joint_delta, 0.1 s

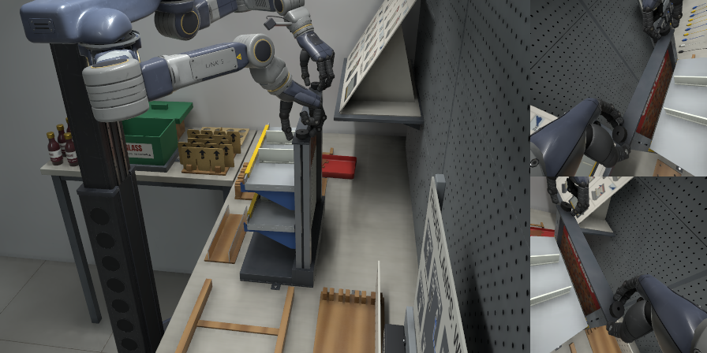R joints 59 100 -87 109 88 -55 20, 480 -156 410, 0 0 -100, 83 55 0, 37, tips 15 21 125, 23 72 126, 6 72 125, -10 41 65, -21 40 59. L joints 60 93 -82 108 87 -61 14, 480 165 410, -1 1 -100, -81 59 1, 37, tips 15 -21 124, 24 -73 126, 7 -73 125, -10 -40 65, -22 -39 60. Torso joints 831. Base. Camera 617 -1228 912, -18 85 -50, 98 18 -4

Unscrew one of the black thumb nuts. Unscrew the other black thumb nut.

R455484520545332379814500t500500500i500500500m500500500r500499501l500499501 L483439541415624441192501t500500500i500500500m500500500r500500500l500500500 B500500500
